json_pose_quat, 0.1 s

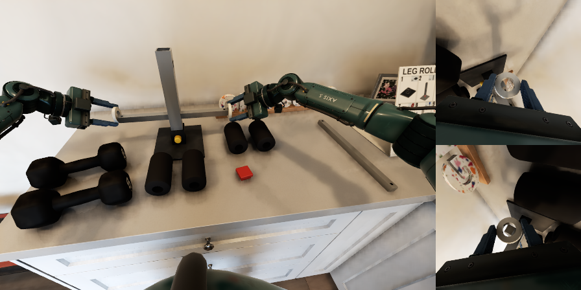R 668 -129 127, 46 69 -56, -77 -2 -64, 53. L 673 275 134, 48 -68 -56, 76 0 65, 52. Base. Head -7 40. Camera 114 -10 442, 76 -9 -64, -12 -99 0
{"right": {"position": [0.668, -0.129, 0.127], "rotation": [0.467, -0.713, 0.523, 0.023], "gripper": 0.053}, "left": {"position": [0.673, 0.275, 0.134], "rotation": [0.469, 0.706, 0.530, -0.015], "gripper": 0.052}, "base": [0.000, 0.000, 0.000], "head": [-0.120, 0.699]}

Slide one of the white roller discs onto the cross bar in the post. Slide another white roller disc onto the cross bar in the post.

{"right": {"position": [0.667, -0.124, 0.127], "gripper": 0.043}, "left": {"rotation": [0.469, 0.706, 0.531, -0.014], "gripper": 0.042}}
